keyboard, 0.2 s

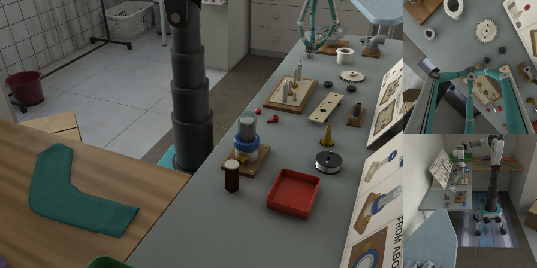R 322 431 1111, 1 100 0, -8 1 -100, 16, tips 0 -11 198, 15 8 199, -13 7 199. Base. Camera 1377, -3 56 83, 100 5 0

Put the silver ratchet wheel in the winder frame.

> a25 f1 s36 q2 x14
